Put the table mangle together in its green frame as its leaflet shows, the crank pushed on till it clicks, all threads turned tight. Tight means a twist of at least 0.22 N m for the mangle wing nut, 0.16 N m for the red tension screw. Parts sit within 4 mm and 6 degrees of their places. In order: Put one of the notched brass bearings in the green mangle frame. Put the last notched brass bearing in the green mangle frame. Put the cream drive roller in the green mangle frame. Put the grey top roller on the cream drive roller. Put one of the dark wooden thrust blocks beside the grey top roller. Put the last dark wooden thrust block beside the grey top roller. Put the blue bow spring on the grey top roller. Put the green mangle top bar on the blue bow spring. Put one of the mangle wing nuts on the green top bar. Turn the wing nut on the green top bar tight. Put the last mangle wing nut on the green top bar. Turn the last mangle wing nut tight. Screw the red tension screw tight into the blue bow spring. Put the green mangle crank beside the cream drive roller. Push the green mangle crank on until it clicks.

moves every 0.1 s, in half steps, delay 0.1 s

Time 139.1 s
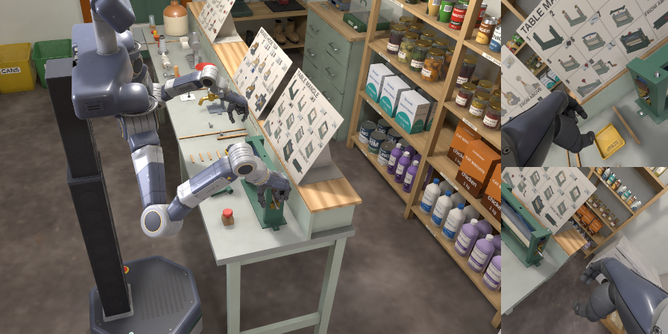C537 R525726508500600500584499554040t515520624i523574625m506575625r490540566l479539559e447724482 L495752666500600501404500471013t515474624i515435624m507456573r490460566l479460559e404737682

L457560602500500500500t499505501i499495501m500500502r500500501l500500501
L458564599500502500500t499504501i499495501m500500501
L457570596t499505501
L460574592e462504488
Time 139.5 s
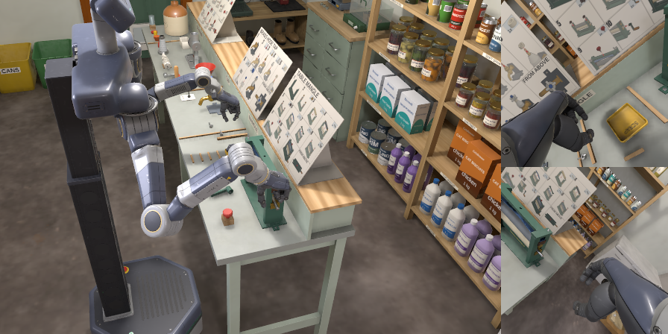C537 R525726508501600500584499554040t515520624i523574625m506575625r490540566l479539559e447724482 L486766688500600500404500472012t515473624i515435625m506456574r490460566l478461559e388741677

L461576590500500500500e471498497
L464574580e481496500
L470566566
L477552550
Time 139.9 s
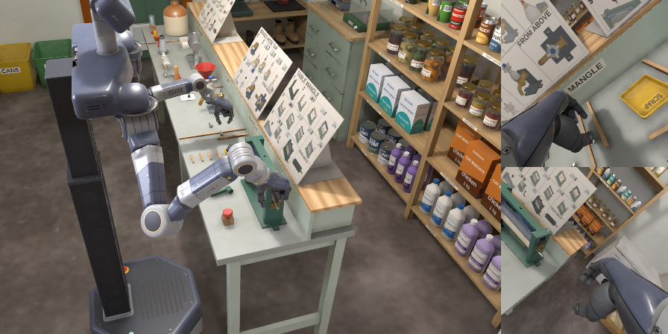C537 R525726508501600500584499554040t515520624i523574625m506575625r490540566l479539559e447724482 L478783708500600500404500472015t515474624i515432625m506456574r490460566l478461560e381741675

L485536535
L490520518500502500500
L494508506
hold
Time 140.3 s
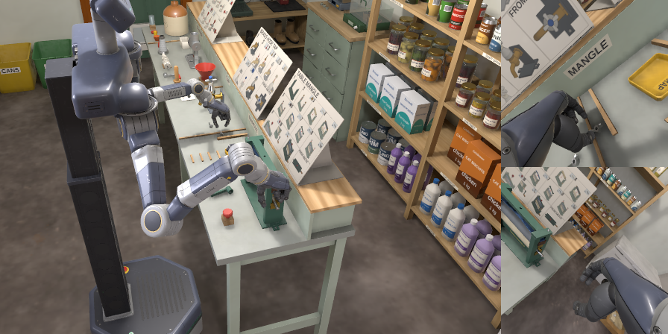C537 R525726508501600500584499554040t515520624i523574625m506575625r490540566l479539559e447724482 L475792716500600500404500473015t515474624i515432625m506456574r490460566l478461560e380741676

hold
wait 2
L500498500
L501500497
L499500498
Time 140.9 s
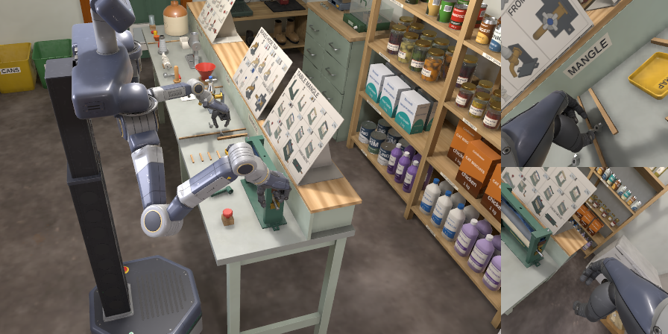C537 R525726508501600500584499554040t515520624i523574625m506575625r490540566l479539559e447724482 L475792716500600500404500473015t515474624i515432625m506456574r490460566l478461560e380741676

hold
hold
L498516501
L498534501501498497500
L497540499
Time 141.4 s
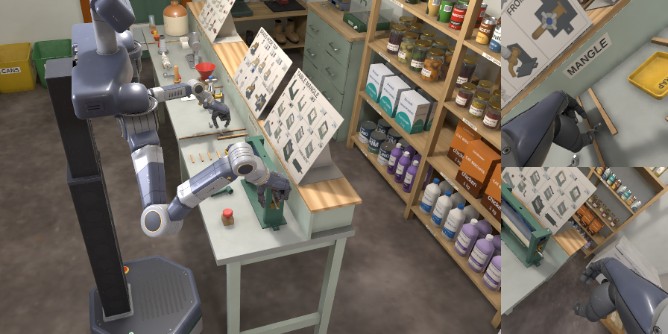C537 R525726508501600500584499554040t515520624i523574625m506575625r490540566l479539559e447724482 L475793716500600500404500473015t515474624i515432625m506456574r490460566l478461560e381741676

L497538499
L497530499
L497522499500500500500
hold
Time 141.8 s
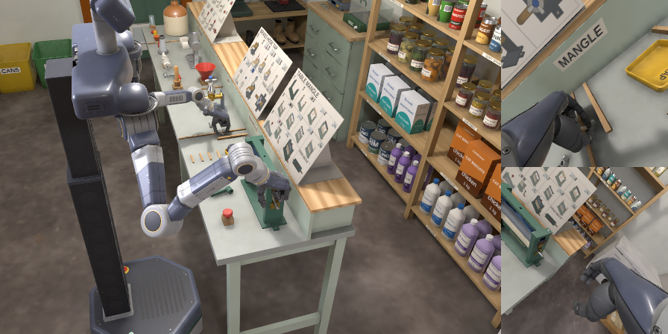C537 R525726508501600500584499554040t515520624i523574625m506575625r490540566l479539559e447724482 L475801716501600500404501472015t515474624i515432625m506456574r490460566l478461560e382743673

hold
Lt500495500i500504500
Li500505500
L498502501t500494500i500505500
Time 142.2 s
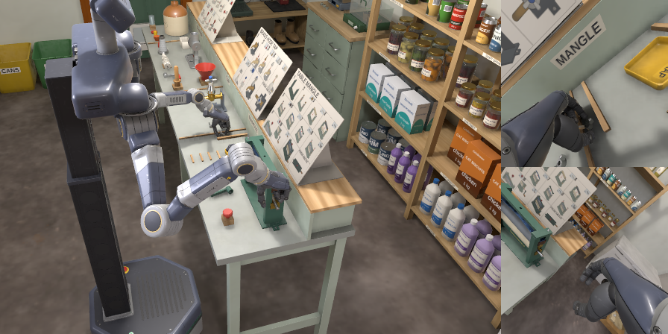C537 R525726508501600500584499554040t515520624i523574625m506575625r490540566l479539559e447724482 L475803716500600500404500472013t515473624i515434626m506456574r490460566l478461560e382743673

Lt501495500i501506500
Li501506500
Lt500494500i500506500
Lt500495500i500506500
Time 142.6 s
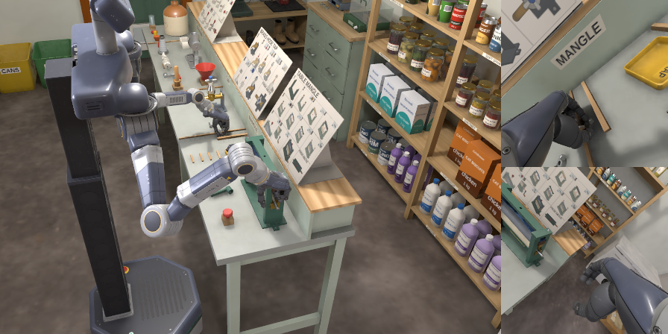C537 R525726508501600500584499554040t515520624i523574625m506575625r490540566l479539559e447724482 L475803716500600500404501472006t515468625i516440626m506456574r490460566l478461560e382743673

Lt500497499i500504499
Lt501491497i502508497m500500498r500500498l501500499
Lt501486495i502513494m500500497r500500497l501500497
Lt501485495i502514495m500500497
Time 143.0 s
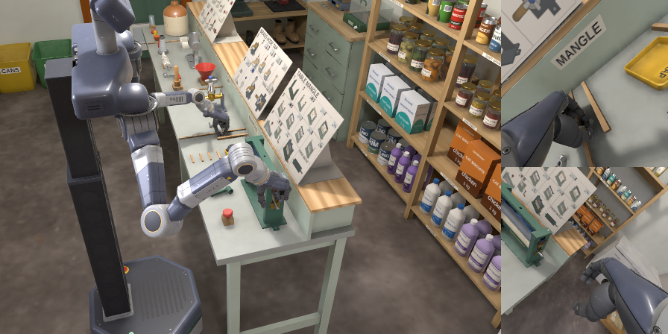C537 R525726508501600500584499554040t515520624i523574625m506575625r490540566l479539559e447724482 L475803716501600500404501472004t515467625i516442626m506456573r490460565l479461559e382743673

Lt501484495i502515495m500500497r500500497l501500497
Lt501485495m500500497r500500497l501500498
Lm500500497l501500498
Lm500500497r500500497l500500498
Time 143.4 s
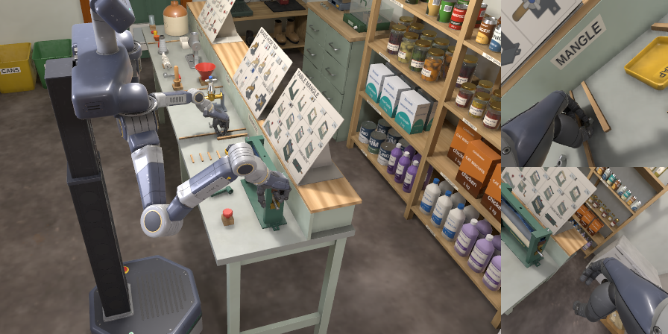C537 R525726508501600500584499554040t515520624i523574625m506575625r490540566l479539559e447724482 L475803716501600500404501472002t515467624i516443626m506456570r490460561l479461555e382743673

L498496501
L497474499m500500497r500499497l500500498
L499444498500498500500e491492512
L502416493500496500500
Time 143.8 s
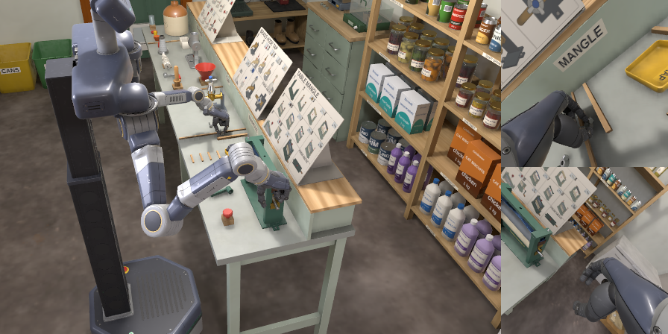C537 R525726508500600500584499554040t515520624i523574625m506575625r490540566l479539559e447724482 L475799716500600500404500472002t515466624i516442626m506456566r490460558l479461553e381743673

L505398485500492500500m500500497r499499498l500499499
L509386478500488500500
L514382472498486501500e511482532
L517380469498486501500m500499499r500498499l500499499e519476542
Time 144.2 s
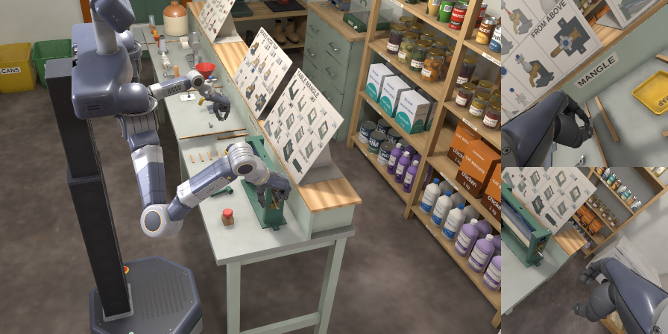C537 R525726508501600500584499554040t515520624i523574625m506575625r490540566l479539559e447724482 L477776712501600500406501465002t515466624i516442626m507456563r490459557l478460552e380741675

L517380464500484500500e531472546
L520384459500482500500e543466551
L522390454498480501500e556460552
L523404452498478501500e565460547
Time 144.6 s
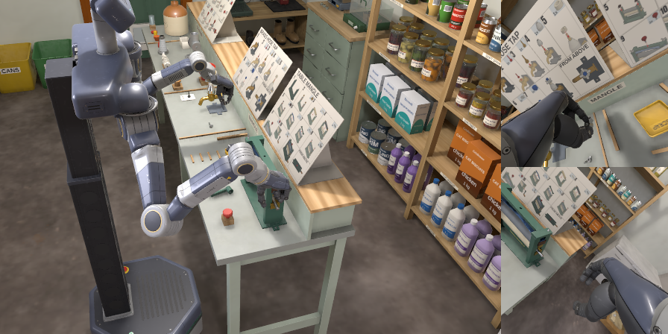C537 R525726508501600500584499554040t515520624i523574625m506575625r490540566l479539559e447724482 L481750704501600500412501453003t515466624i516442626m507455563r490457556l478459551e386735685

L523420456498478501500e566460538
L517442464498482501500
L510462475500486500500
L504480488
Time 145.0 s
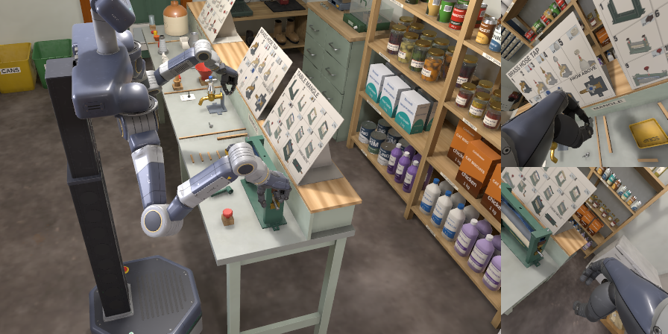C537 R525726508500600500584499554040t515520624i523574625m506575625r490540566l479539559e447724482 L486734695500600500420500440003t515466624i516442626m507455563r490457556l478459551e399727693

hold
hold
hold
hold
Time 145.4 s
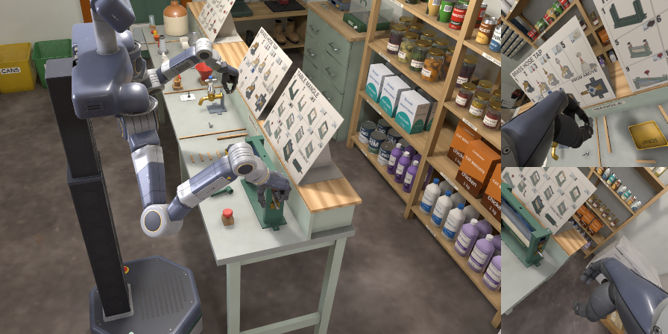C537 R525726508501600500584499554040t515520624i523574625m506575625r490540566l479539559e447724482 L486733694500600500421500439003t515466624i516442626m507455563r490457556l478459551e402726694

hold
L496500501
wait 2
L497500499
hold
B500499499
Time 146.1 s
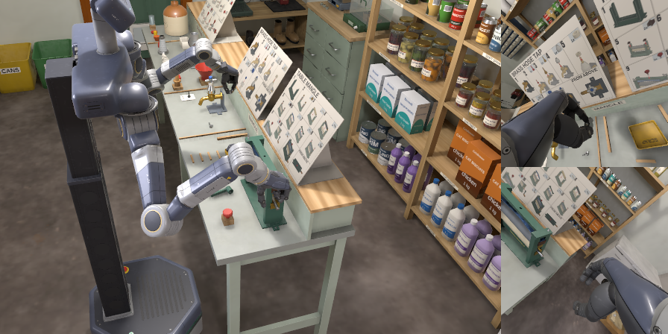C537 R525726508501600500584499554040t515520624i523574625m506575625r490540566l479539559e447724483 L486733694500600500421500439003t515466624i516442626m507455563r490457556l478459551e402726694

B501493493
B503482481
B504469468
B505457457
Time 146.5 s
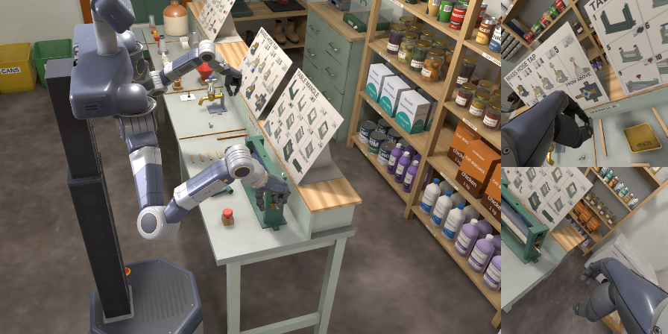C537 R524725500501600499586500550040t515520624i523574625m506575625r490540566l479539559e446724478 L492734687501600499419500442003t515466624i516442626m507455563r490457556l478459551e407726690

B506449449
B507445445
B506444444
B506447446
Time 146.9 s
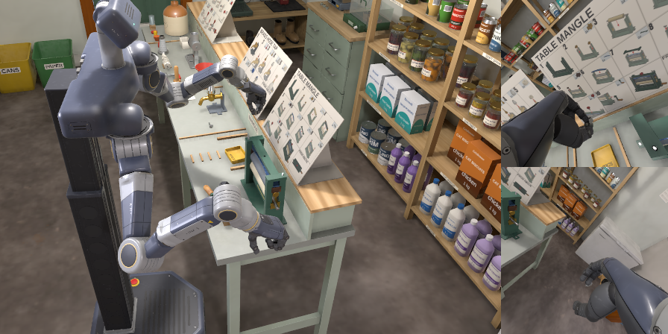C537 R519726456500600500593500536040t515520624i523574625m506575625r490540566l479539559e438724451 L517733646500600500410500456003t515466624i516442626m507455563r490457556l478459551e431726667

B505453451
B505462460
B504472471
B502485485
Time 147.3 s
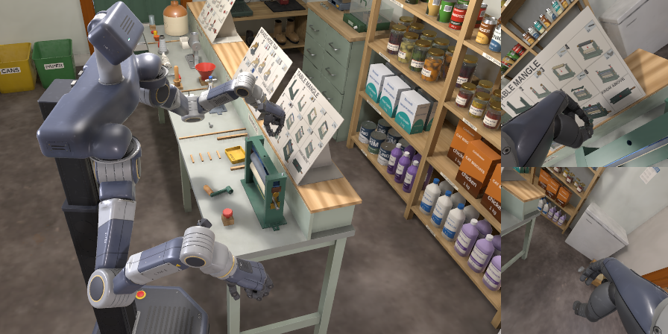C537 R507726421501600501597499523040t515520624i523574625m506575625r490540566l479539559e426724426 L532733609500600500405500468003t515466624i516442626m507455563r490457556l478459551e451726640

hold
hold
hold
hold
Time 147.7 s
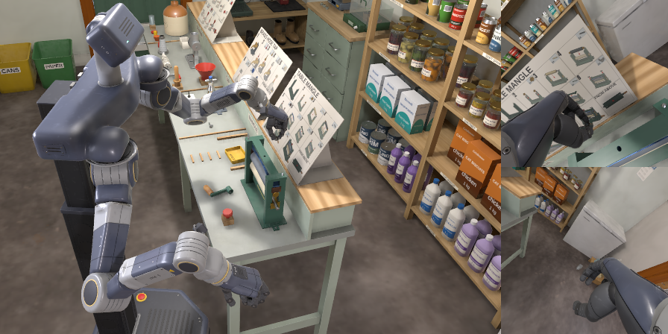C537 R506725419501600500598499521040t515520624i523574625m506575625r490540566l479539559e423724421 L533733607500600499405500470003t515466624i516442626m507455563r490457556l478459551e454726635

hold
hold
hold
hold
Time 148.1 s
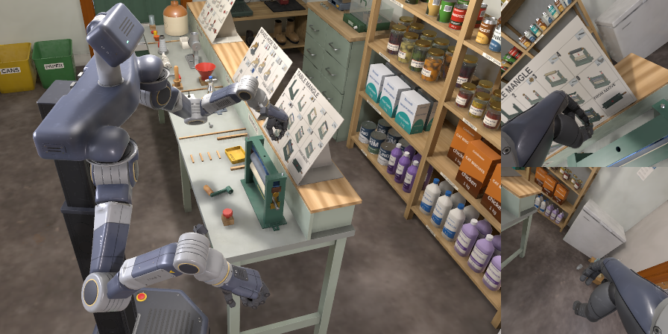C537 R506726418501600500598499521040t515520624i523574625m506575625r490540566l479539559e423724421 L533733606500600500405500470003t515466624i516442626m507455563r490457556l478459551e454726635

hold
L503500471
L509500433
L512506402
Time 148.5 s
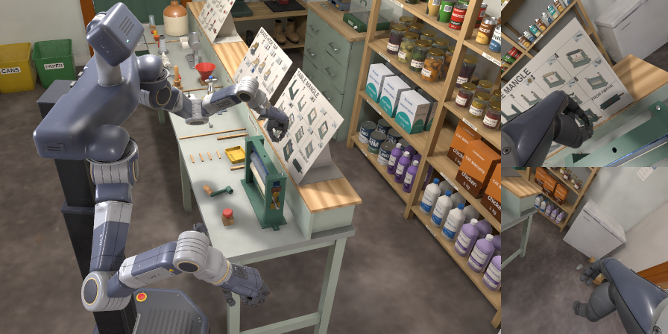C537 R506725419501600500598499521040t515520624i523574625m506575625r490540566l479539559e423724421 L534733602500600499405500470003t515466624i516442626m507455563r490457556l478459551e456726634

L514516387e563492457
L512524390e556494455
L510530408e544500455
L506530432
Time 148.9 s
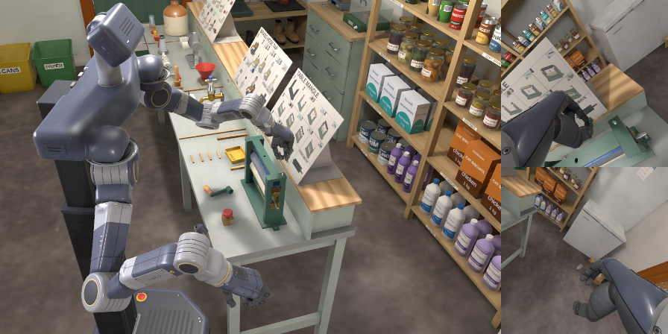C537 R506726418501600500598499521040t515520624i523574625m506575625r490540566l479539559e423724421 L537737578500600500405500470003t515466624i516442626m507455563r490457556l478459551e468725626

L504524456
L502512480
hold
hold
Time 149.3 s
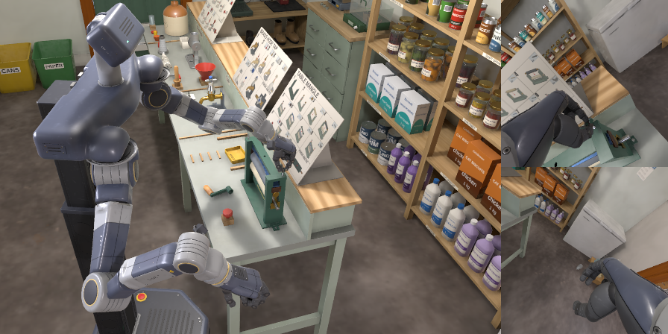C537 R506726418501600500598499521040t515520624i523574625m506575625r490540566l479539559e423724421 L538742570500600500405500470003t515466624i516442626m507455563r490457556l478459551e472726620

hold
hold
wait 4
L496504501
L496508501t500486496i503515494
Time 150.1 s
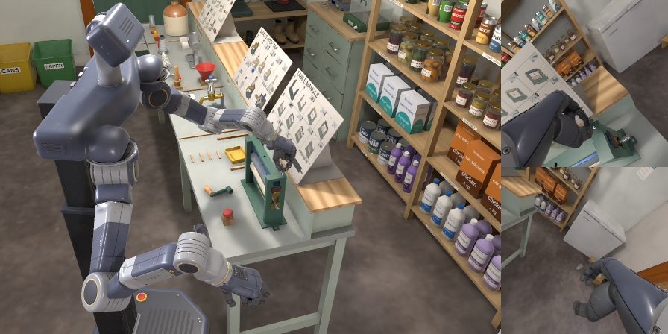C537 R506726418501600500598499521040t515520624i523574625m506575625r490540566l479539559e423724421 L539742570500600500405500470003t515466624i516442626m507455563r490457556l478459551e472726620

L498510501
L498510501
L496510501
L497508503
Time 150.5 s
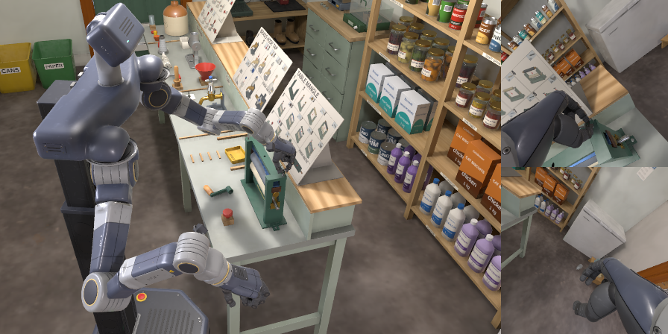C537 R506726418501600500598499521040t515520624i523574625m506575625r490540566l479539559e423724421 L538744570500600500405500470003t515467625i517443625m507455563r490457556l478459551e471727619

hold
hold
L499492503t501489497i501511496
L499488503t500496499i500504499
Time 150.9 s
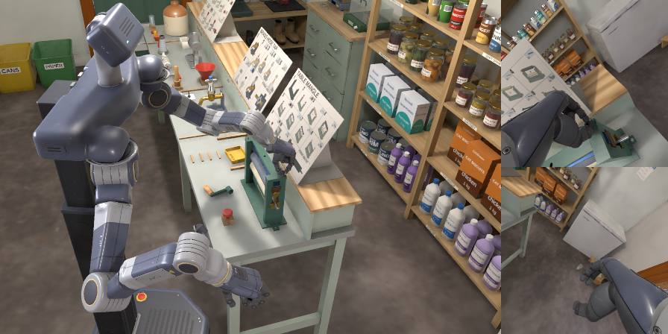C537 R506726418501600500598499521040t515520624i523574625m506575625r490540566l479539559e423724421 L538745570500600500405500470003t515467625i517443625m507455563r490457556l478459551e471728619

L496488501500500500500t500501500i500499500
L494492502
L492498501t500502500i500498500
L491500499t500501500i500500499
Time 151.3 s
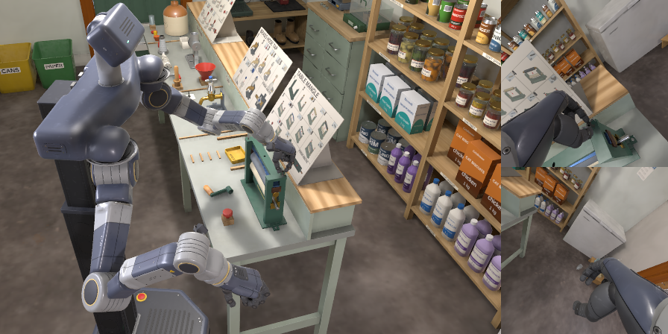C537 R506726418501600500598499521040t515520624i523574625m506575625r490540566l479539559e423724421 L538743570500600500405500470004t514467625i517442626m507455563r490457556l478459551e471727619

Lt500505500i499495500m500500501
L494500500t500503500m500500502r500501502l500501501
L491500499t501508500i499489500m500503504r500500504l500501503
L492498501t501502500i499494499m500501504r500501504
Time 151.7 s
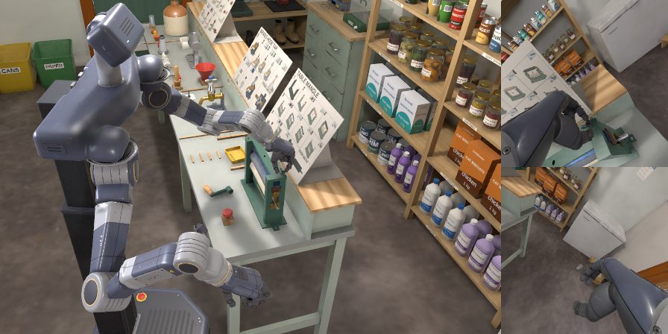C537 R506726418501600500598499521040t515520624i523574625m506575625r490540566l479539559e423724421 L537743569500600500405500470011t514471625i516437626m507455564r490457556l478459551e471727619

L492498501t500506500i499491499m500501507r500502506l501501505
L493500498t500502500i500498500m500500506r500502505
L494500489t500506500i500496501m500500506r500500503l500500503
L492500482r500500502l500500502
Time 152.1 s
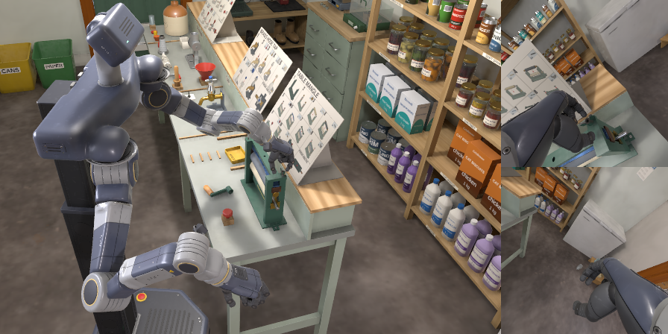C537 R506726418501600500598499521040t515520624i523574625m506575625r490540566l479539559e423724421 L536743569500600500405500470020t515477625i515427625m507457571r490459563l478461556e471728619

L488498479500498500500t500505500i500497500r500500502
L482498479l501500501e510496492
L476500485t500504500i500496500l501500501
L471500489500500500500
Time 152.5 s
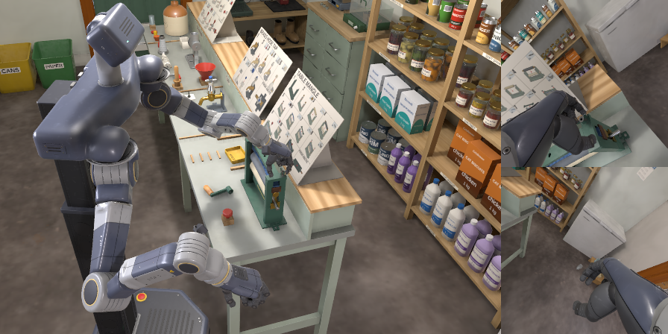C537 R506726418501600500598499521040t515520624i523574625m506575625r490540566l479539559e423724421 L534743564500600500405500469028t515482625i515422626m507456574r490459565l478461558e473727617

L469500496t500504500i501500500
L467500503
L472500512i500505499
L479500518501498502500i499507499
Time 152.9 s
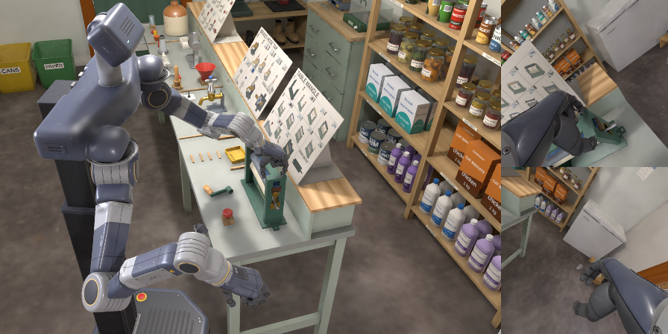C537 R506726418501600500598499521040t515520624i523574625m506575625r490540566l479539559e423724421 L528743563500600500405500469035t515485625i516415626m507456574r490459566l479461559e471729617

L486500526i499507499
L493500530500498500500
L504500528
L511500526500498500500i499499500
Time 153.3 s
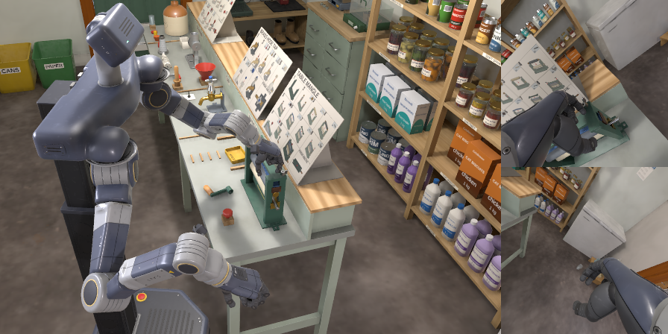C537 R506726418501600500598499521040t515520624i523574625m506575625r490540566l479539559e423724421 L525743567500600500405500468032t515486625i516423625m507456574r490459566l479461559e467731619

L518500521i498497501
L522500515500498500500i498496501
L524500507i499494501e513488502
L523500498500498500500i499493500e518486498
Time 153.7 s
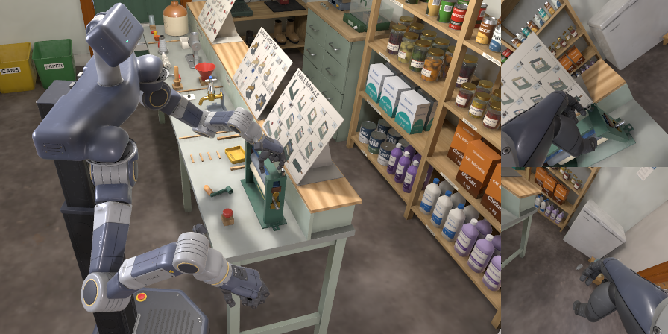C537 R506726418501600500598499521040t515520624i523574625m506575625r490540566l479539559e423724421 L529743571500600500405500468031t515486625i515425625m507456574r490459566l479461559e467730620

L520500491i500493500
L517500483i500493500
L509500478i501495500
L502500476499498498500
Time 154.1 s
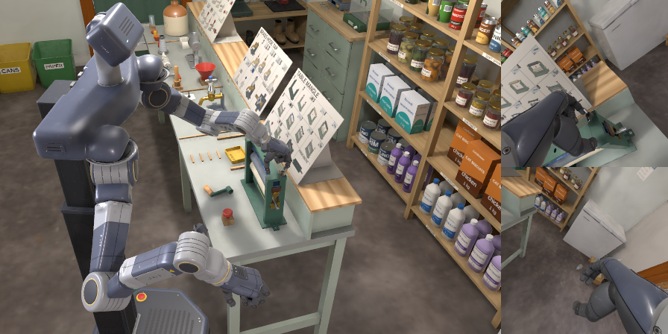C537 R506726418501600500598499521040t515520624i523574625m506575625r490540566l479539559e423724421 L533744569499600500406500467034t515486625i514419625m507456574r490459566l479461559e471728619

L494498477i502499500
L486498479i502501500
L480498484i502503500
L475500488i501505500
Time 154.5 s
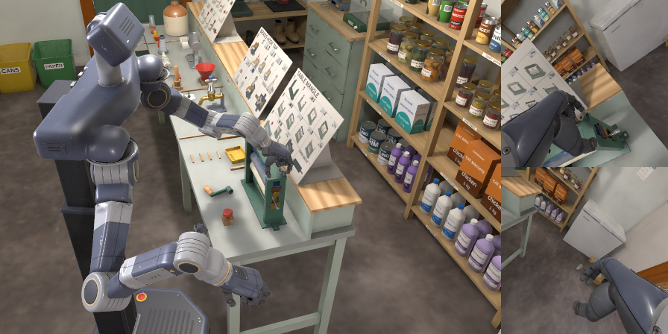C537 R506726418501600500598499521040t515520624i523574625m506575625r490540566l479539559e423724421 L533744564500600500406500465036t515486625i514414625m507456574r490459566l479461559e473728616

L473500495500500500500i501507500
L472500504i501508500
L472500512i501509500
L477500519501498502500i500510500
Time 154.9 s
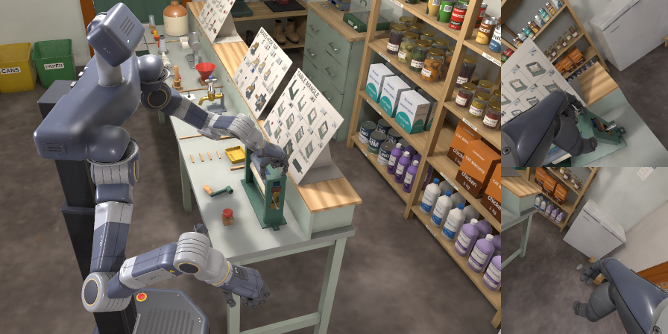C537 R506726418500600500598499521040t515520624i523574625m506575625r490540566l479539559e423724421 L529744563500600500406501465036t515486625i516414625m507456574r490459566l479461559e472729615

L483500525i499508500e489500517
L493500528i499505500
L502500529
L507500527498498501500i498499500
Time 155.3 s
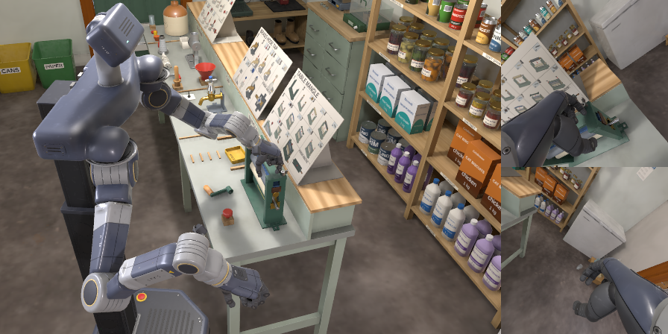C537 R506726418501600500598499521040t515520624i523574625m506575625r490540566l479539559e423724421 L526744566500600501406500465031t515486625i516425625m507456574r490459566l479461559e469730618

L515500520i498497500
L520500516500498500500i498495500
L522500507i499493500
L523500500500498500500i499492500
